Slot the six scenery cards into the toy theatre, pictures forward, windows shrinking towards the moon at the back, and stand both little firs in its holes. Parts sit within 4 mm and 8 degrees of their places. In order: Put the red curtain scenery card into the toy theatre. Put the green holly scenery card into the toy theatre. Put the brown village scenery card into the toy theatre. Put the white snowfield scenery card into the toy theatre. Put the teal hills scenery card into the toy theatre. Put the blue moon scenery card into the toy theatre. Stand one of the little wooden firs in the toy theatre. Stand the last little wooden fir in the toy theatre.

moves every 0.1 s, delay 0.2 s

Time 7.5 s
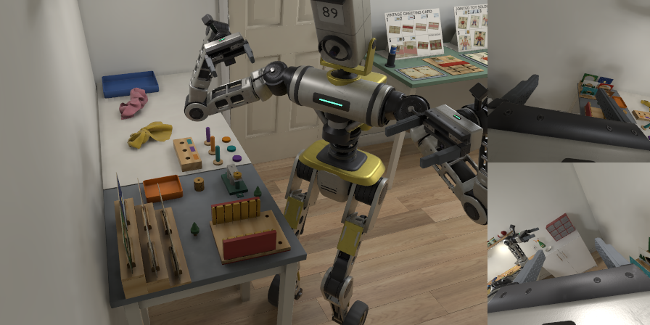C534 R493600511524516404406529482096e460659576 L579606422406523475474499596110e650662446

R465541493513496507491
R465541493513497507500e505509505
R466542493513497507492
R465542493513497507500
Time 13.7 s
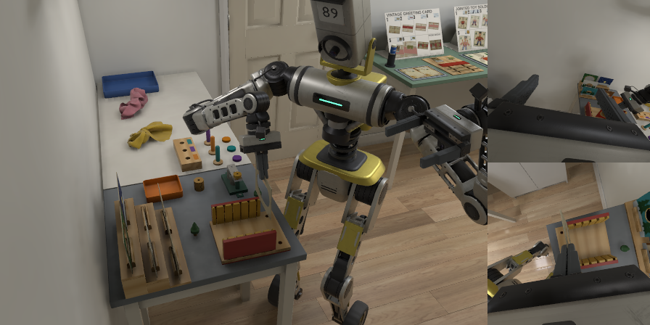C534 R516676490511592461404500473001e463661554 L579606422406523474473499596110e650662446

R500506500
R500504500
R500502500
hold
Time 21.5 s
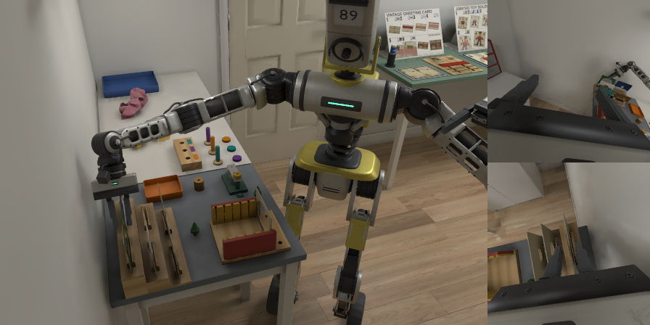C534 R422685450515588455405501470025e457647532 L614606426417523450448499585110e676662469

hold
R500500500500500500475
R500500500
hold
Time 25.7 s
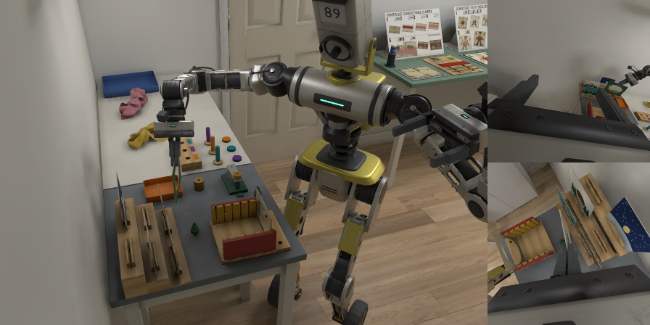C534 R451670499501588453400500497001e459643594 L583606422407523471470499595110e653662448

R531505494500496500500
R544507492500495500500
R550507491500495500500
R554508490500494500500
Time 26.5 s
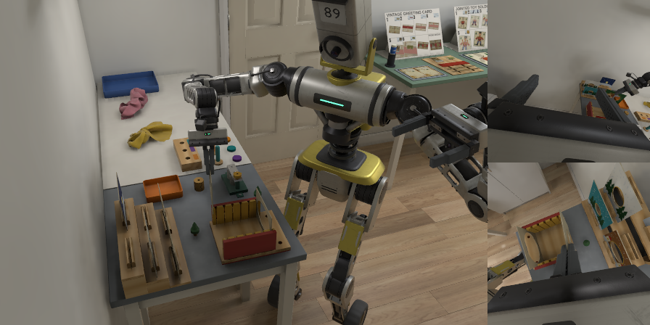C534 R479674494506588453401500486001e458649586 L583606422407523471470499595110e653662448

R548507491500494500500
R540509493500495500500
R530510495500496500500
R517511497
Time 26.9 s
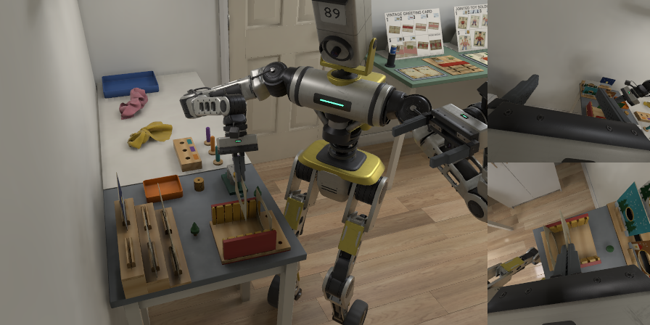C534 R501678490511588454403500477001e459656571 L583606422407523471470499595110e653662448

R507510499
R502506500
hold
hold
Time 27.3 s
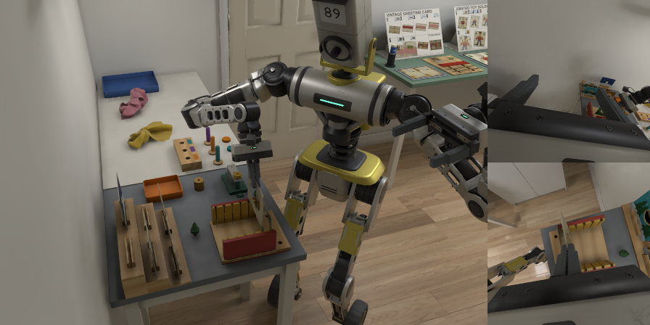C534 R510682489512588454404500474001e460661565 L583606422407523471470499595110e653662448

R499503500
R499507501
R500512501
R500515500
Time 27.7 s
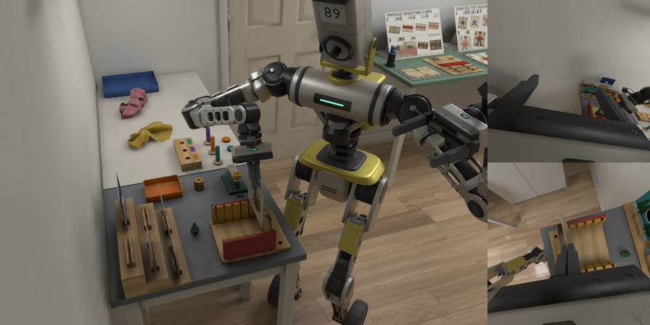C534 R510684489512588455404500474001e461661566 L583606422407523471470499595110e653662448

R499521500
R499527501
R500528501
R500527501
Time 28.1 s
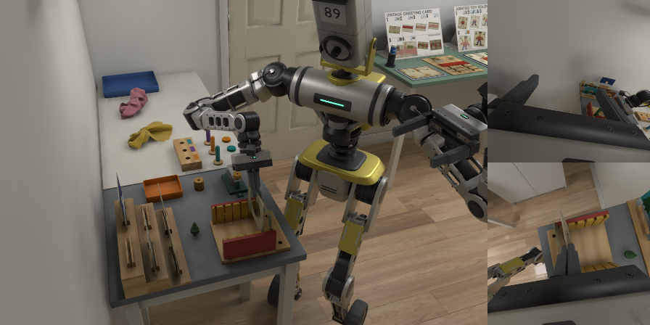C534 R510691489512588454404500474001e462664569 L583606422407523471470499595110e653662448

R500523501
R500517501500500500515
R500509501
hold
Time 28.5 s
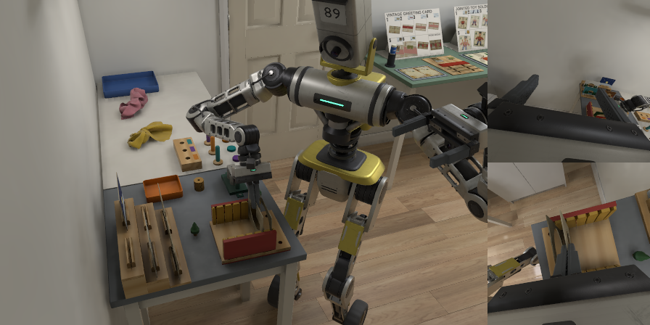C534 R510702489512588454404500474001e464667572 L583606422407523471470499595110e653662448

hold
hold
hold
R499484500
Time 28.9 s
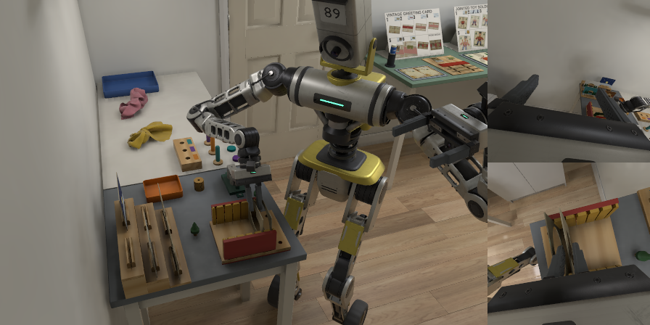C534 R510703489513588454404500474016e464668573 L583606422407523471470499595110e653662448

R496470501
R479475504
R460488508501500500503
R449495510502499499500
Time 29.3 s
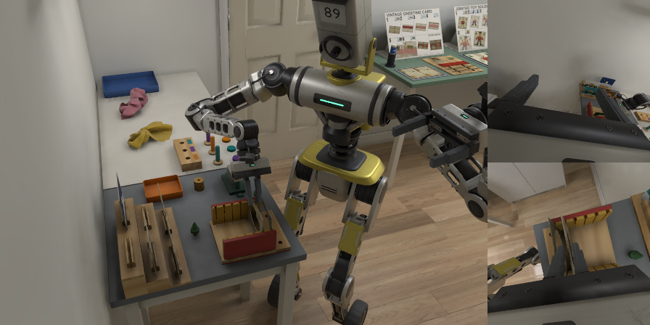C534 R508695489513588454404500473016e463666572 L583606422407523471470499595110e653662448

R447497510
R447498509
R448498510501499500500
R448498510
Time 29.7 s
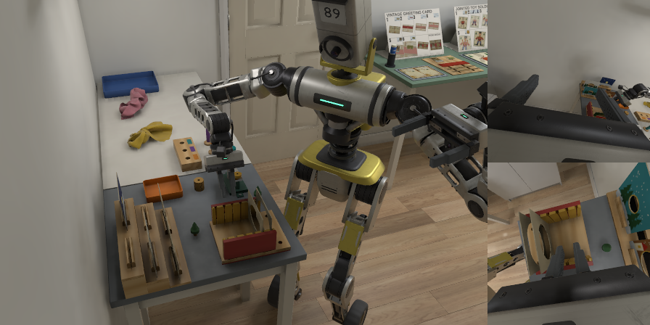C534 R487693493514589456404501473019e460655585 L583606422407523471470499595110e653662448

R447498509501499499503
R447498510
R448498510501500500500
R450498510
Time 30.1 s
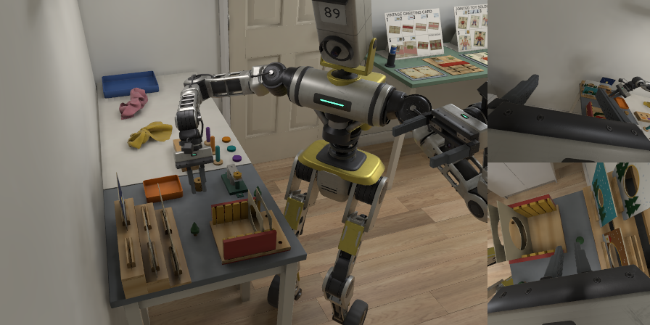C534 R464692497516589457404503471022e460649593 L583606422407523471470499595110e653662448

R452498508501499500500
R459501507
R469505506501499500503
R482508504
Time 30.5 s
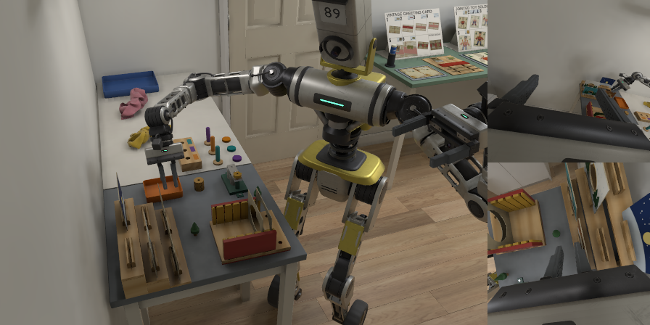C534 R443691501516589458405504471022e459648592 L583606422407523471470499595110e653662448

R493510501
R498507500
hold
hold
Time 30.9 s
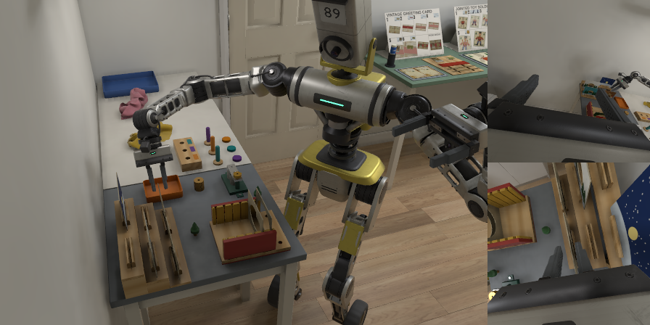C534 R436695503517590459405504470025e459649590 L583606422407523471470499595110e653662448

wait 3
R502511498500500501500
R503522496500500502500
R503525496499500502500
R502520497499500502500
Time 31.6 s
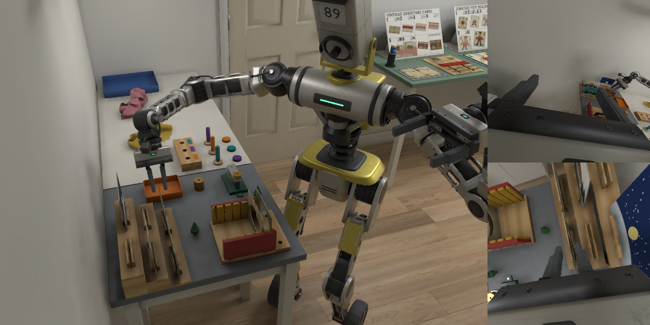C534 R436696502516590459405503470025e459650590 L583606422407523471470499595110e653662448

R502511498
R501504499500500501500
hold
R500500500500501500475
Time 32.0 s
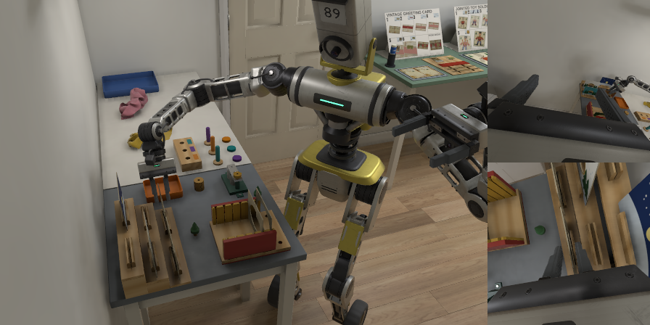C534 R437705501514590458405501470025e460652590 L583606422407523471470499595110e653662448

hold
R500500500500500500500
hold
hold
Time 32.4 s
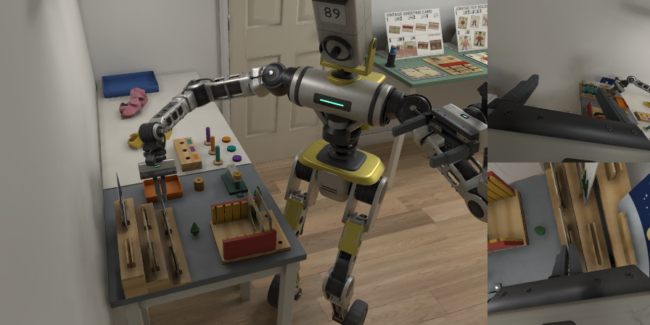C534 R437705501513590458404500471002e460652590 L583606422407523471470499595110e653662448

hold
R500490500
R500479500
R500471500
R501467500
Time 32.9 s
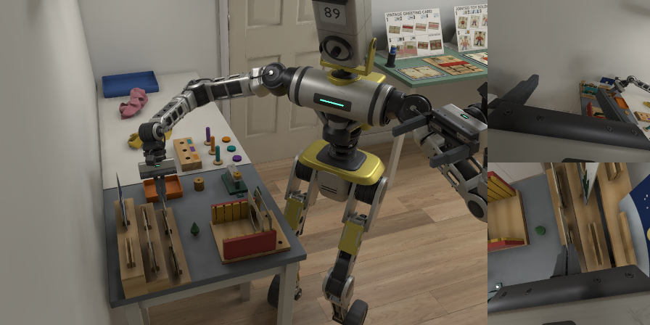C534 R438703501513590458404501470001e460652590 L583606422407523471470499595110e653662448

R510463498
R522463495
R537475492e498491500
R547489490500501500500
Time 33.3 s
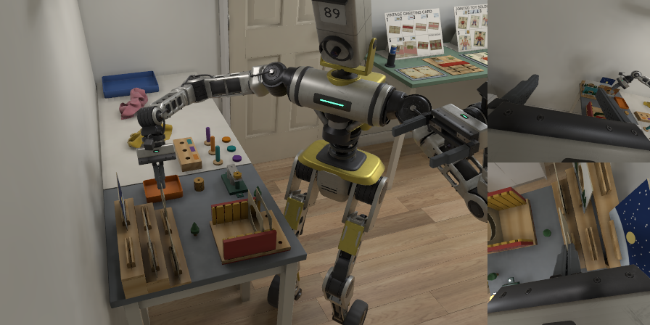C534 R439689501513590458404500471001e459648590 L583606422407523471470499595110e653662448

R551496489
R552497489
R552496489500501499500
R551496489
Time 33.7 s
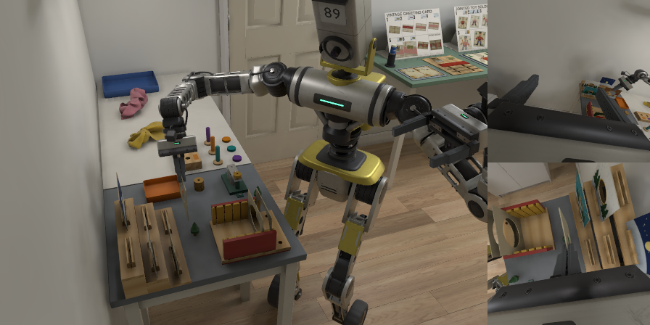C534 R458682497512590458404500472001e458646590 L583606422407523471470499595110e653662448

R551496489
R551496489500500500500
R549496490500501500500
R546497490
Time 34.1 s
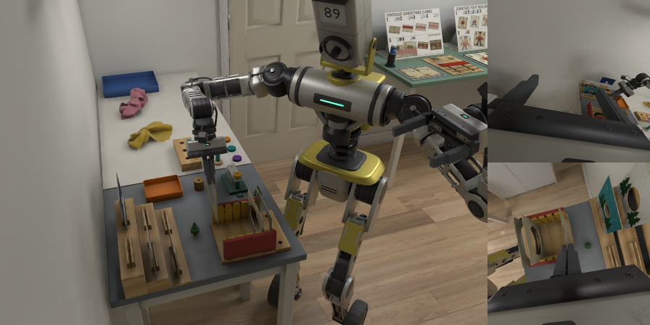C534 R480681492512590458404500473001e458650583 L583606422407523471470499595110e653662448

R538501492
R529504494
R516507497
R506508499
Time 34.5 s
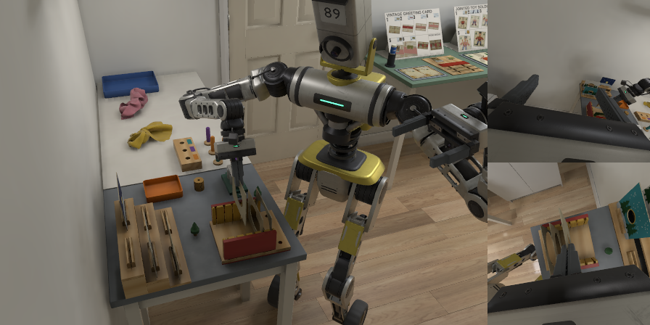C534 R499680488511590458404500474001e458655569 L583606422407523471470499595110e653662448

R501506500
hold
hold
hold
